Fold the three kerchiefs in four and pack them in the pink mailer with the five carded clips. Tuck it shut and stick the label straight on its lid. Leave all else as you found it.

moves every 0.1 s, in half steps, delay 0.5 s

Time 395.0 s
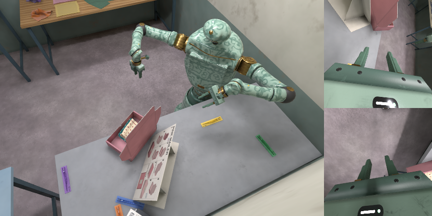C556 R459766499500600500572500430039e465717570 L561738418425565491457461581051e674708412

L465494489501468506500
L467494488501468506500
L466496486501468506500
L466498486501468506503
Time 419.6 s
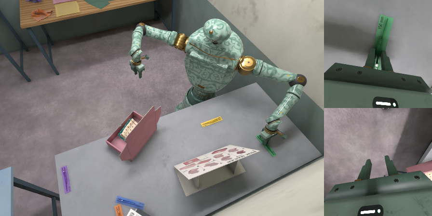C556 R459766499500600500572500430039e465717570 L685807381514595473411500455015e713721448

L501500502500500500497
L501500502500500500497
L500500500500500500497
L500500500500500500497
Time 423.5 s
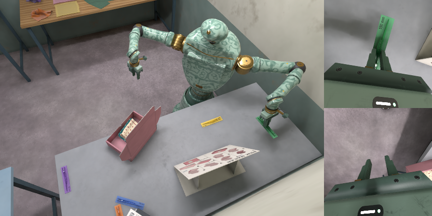C556 R453766493500600500575500434039e453717564 L676776403516595474413500450013e713715474

B516439559
B517435562
B518433564
B518431567
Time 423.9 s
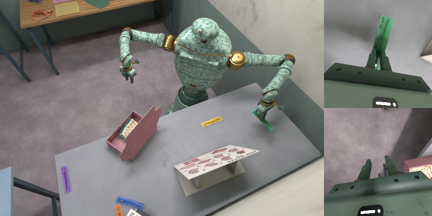C556 R440766480500600500583500444039e430717549 L673776418519595476420500440013e700715494

B519430568
B519429568
B518429567
B518431566
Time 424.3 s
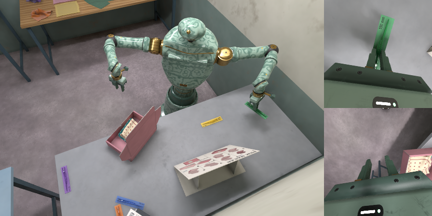C556 R427766462500600500590500457039e410717531 L666776436522595479430500429013e684715512

B518433565
B517435563
B516438559
B515442555
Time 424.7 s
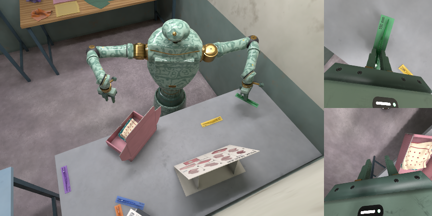C556 R414766436500600500597500476039e384717501 L654776457526595483445500416013e657715535

L500500500 B513446551
B512451547
B511456542
B509463536
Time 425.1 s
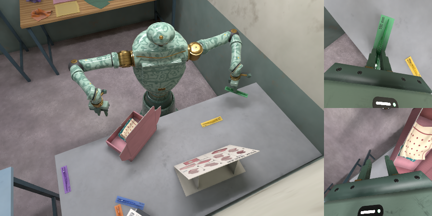C556 R407766409500600500600500494039e365717467 L639776475529595489462500407013e626715552

B507469529
B505475523
B504482517
B502489511
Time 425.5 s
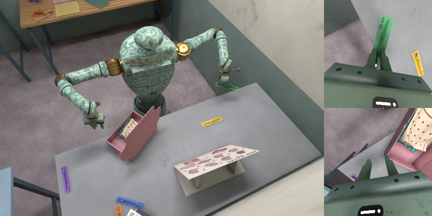C556 R405766384500600500599500511039e353717431 L622776487530595494478500402013e595715563

hold
hold
hold
hold
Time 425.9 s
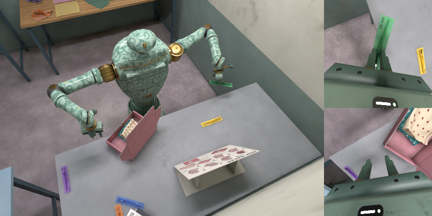C556 R405766373500600500598500519039e350717419 L614776492531595496485500401013e584715565

hold
hold
R532500526500488500500
R562504551500476500500
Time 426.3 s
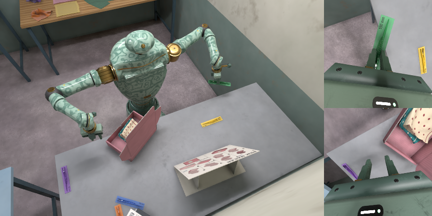C556 R406766371500600500598500520039e350717415 L612776494531595497487500401013e580715565

R578506563500470500500
R578506563500470500500
R576508564502472499500
R575508563501472497497
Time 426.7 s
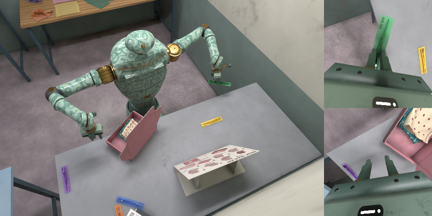C556 R406766371500600500598500521039e350717415 L612776494531595497487500401013e580715565

R573510563501470497500
R571510563502470499500
R568512562502472499500
R568512562501474497500
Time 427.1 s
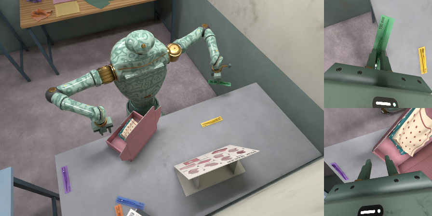C556 R422767383499600499591501541039e356711408 L612776494531595497487501401013e580715565

R569512564501476497500
R569514568502480499500
R567516569502482499500
R566518567501484497500
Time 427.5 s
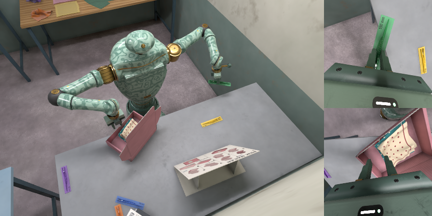C556 R436769396499600500581501558036e368705399 L612776494531595497487501401013e580715565

R561520561501484497500
R553522556501482497500
R544524542502484499500
R537528533504486498500
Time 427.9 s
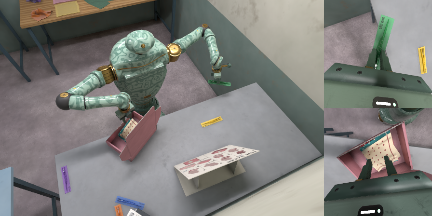C556 R449772407499600499572501569036e381702392 L612776494531595497487501401013e580715565

R527536522501490497500
R519538515501494497500
R511524508
R504508503500498500500
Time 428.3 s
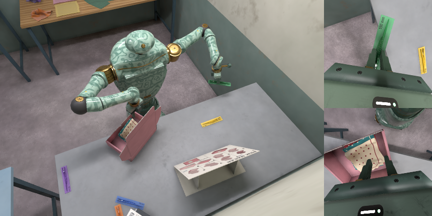C556 R461776420499600499564501577036e402701386 L612776494531595497487501401013e580715565

hold
hold
hold
hold
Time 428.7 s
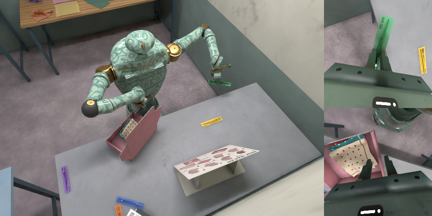C556 R467784425500600500557500582036e414706384 L612776494531595497487501401013e580715565

R497500499
hold
R497498499
hold
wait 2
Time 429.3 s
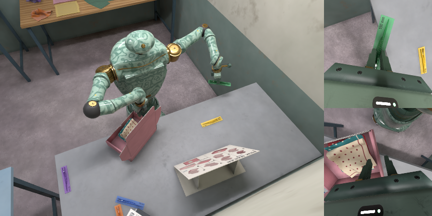C556 R467784425500600500557500582036e414706384 L612776494531595497487500401013e580715565

R500514500
R499528498500500500497
R499536498
R497534499
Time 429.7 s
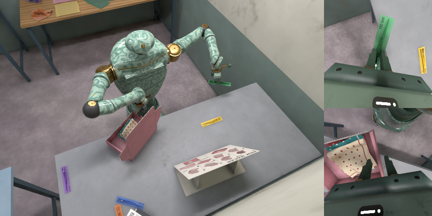C556 R467784425500600500557500582036e413706384 L612776494531595497487500401013e580715565

R497534499
R499534498499500498497
R499534498
R499530498
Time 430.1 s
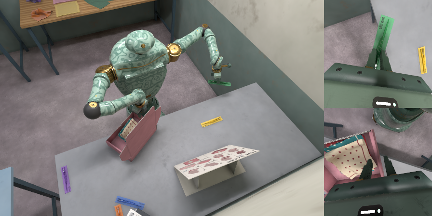C556 R467788424500600500557500582033e414709383 L612776494531595497487500401013e580715565

R500520500
hold
hold
hold
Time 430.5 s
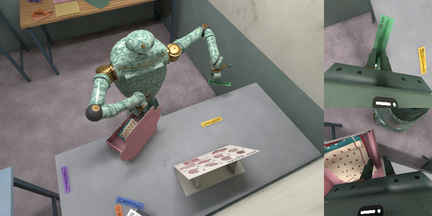C556 R467795424500600500557500582030e415712383 L612776494531595497487500401013e580715565

R500498500500500500497
hold
R500500500500500500497
hold
R498500501500500500497
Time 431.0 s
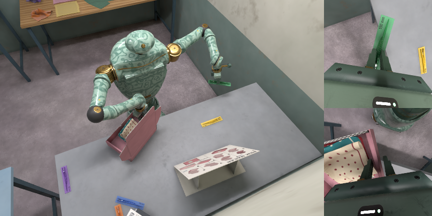C556 R467798424500600500557500582030e416715382 L612776494531595497487500401013e580715565

hold
R500500500500500500497
R500500500
R500500500500500500497
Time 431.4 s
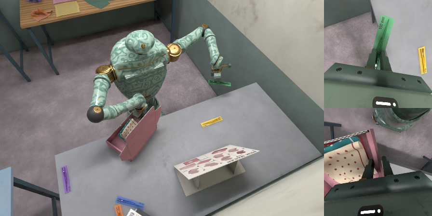C556 R467798424500600500557500582024e416715382 L612776494531595497487500401013e580715565

hold
R500500500500500500497
hold
R500500500500500500497
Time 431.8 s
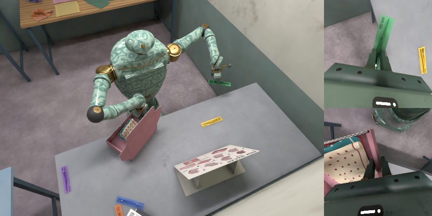C556 R467798424500600500557500582018e416715382 L612776494531595497487500401013e580715565

hold
R498498501500500500497 L500500500500500500497
L500500500500500500497
L500500500500500500497
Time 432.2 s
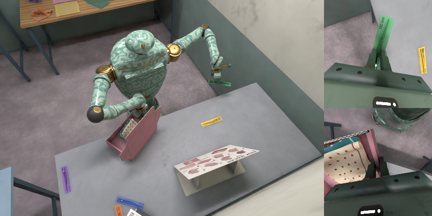C556 R467798424500600500557500582012e416715382 L612776494531595497487500401013e580715565

R500500500 L498498501500500500497
L498498501500500500497
L500500500500500500497
L500500500500500500497
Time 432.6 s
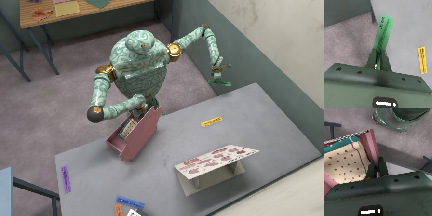C556 R467798424500600500557500582009e416715382 L612776494531595497487500401013e580715565

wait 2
R508498498500504500500
R518498495500506500500
R523498493500506500500
R525500492500506500500
R527500491500508500500
R529500492500510500500
R531500491500510500500
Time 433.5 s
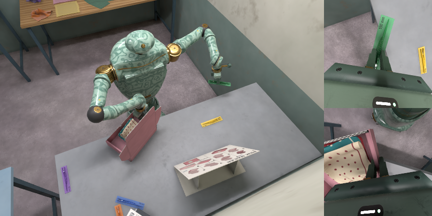C556 R468798424500600500558500581009e416715382 L612776494531595497487500401013e580715565

R533500490500510500500
R537498488500510500500 L500500500500500500497
R538498487500510500500 L500500500500500500497
R541500488500510500500 L500500500500500500497
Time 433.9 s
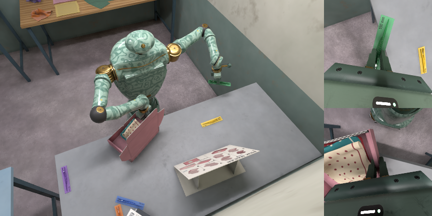C556 R473798422500600500563500578009e420716382 L612776494531595497487500401013e580714565

R541500488500512500500 L500500500500500500497
R541498488499510498500 L500500500500500500497
R540498486499510498500 L500500500500500500497
R541498488500510500500 L500498500500500500497
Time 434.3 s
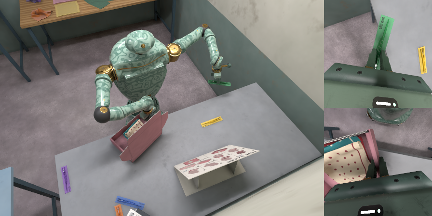C556 R481798419500600500569500572009e426717383 L612776494531595497487501401013e580715565

R541500488500510500500 L499498503500500500497
R541500488499510498500 L501500502500500500497
R539500489499510498500 L500500500500500500497
R540498486500510500500
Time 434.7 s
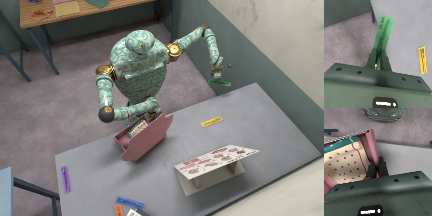C556 R489798416500600500574500567009e430718384 L612776493531595497487501401013e580715565

R541498488500510500500
R541498488499512498500 L500500500500500500497
R541498488499512498500
R540498486500510500500
